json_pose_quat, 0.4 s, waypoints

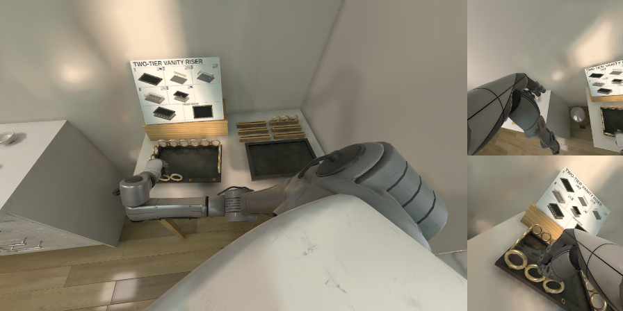R 622 -30 972, 21 -18 -96, 79 -56 27, 0, tips 17 43 134, 25 54 136, 7 57 136, -11 51 132. L 664 134 1706, 0 0 -100, -100 0 0, 104, tips 9 10 133, 25 -112 135, 7 -113 135, -11 -113 131. Base. Head -38 52. Camera 111 -45 1623, 48 -37 -79, -61 -79 0
{"right": {"position": [0.622, -0.030, 0.972], "rotation": [0.129, 0.880, 0.453, 0.051], "gripper": 0.000, "thumb": [0.017, 0.043, 0.134], "index": [0.025, 0.054, 0.136], "middle": [0.007, 0.057, 0.136], "ring": [-0.011, 0.051, 0.132]}, "left": {"position": [0.664, 0.134, 1.706], "rotation": [0.000, 0.707, -0.707, -0.001], "gripper": 0.104, "thumb": [0.009, 0.010, 0.133], "index": [0.025, -0.112, 0.135], "middle": [0.007, -0.113, 0.135], "ring": [-0.011, -0.113, 0.131]}, "base": [0.000, 0.000, 0.000], "head": [-0.657, 0.915]}

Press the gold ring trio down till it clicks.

{"right": {"position": [0.620, -0.062, 1.007], "rotation": [0.127, 0.881, 0.454, 0.047], "gripper": 0.001, "thumb": [0.017, 0.040, 0.134], "index": [0.025, 0.060, 0.136], "middle": [0.007, 0.060, 0.136], "ring": [-0.011, 0.058, 0.132]}, "left": {"position": [0.667, 0.134, 1.705]}, "head": [-0.651, 0.907]}
